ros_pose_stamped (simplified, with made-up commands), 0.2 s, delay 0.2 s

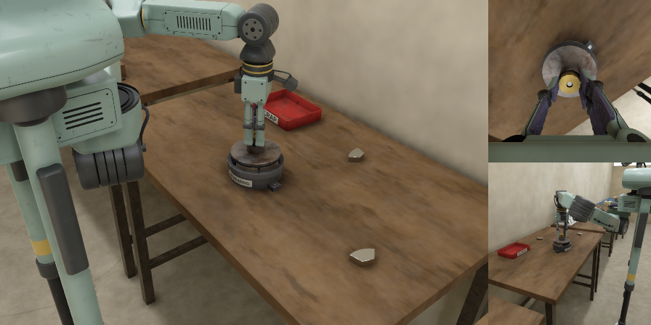R 577 35 873, 0 0 -100, -74 -67 0, 34. Base. Camera 6 -694 1404, 50 67 -55, 81 -59 0
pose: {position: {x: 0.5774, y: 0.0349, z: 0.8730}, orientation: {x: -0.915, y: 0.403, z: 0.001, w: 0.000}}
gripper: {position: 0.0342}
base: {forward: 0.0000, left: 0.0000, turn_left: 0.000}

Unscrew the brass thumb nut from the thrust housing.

pose: {position: {x: 0.5774, y: 0.0350, z: 0.8749}, orientation: {x: -0.999, y: -0.050, z: 0.001, w: 0.000}}
gripper: {position: 0.0010}
base: {forward: -0.0001, left: 0.0000, turn_left: 0.000}
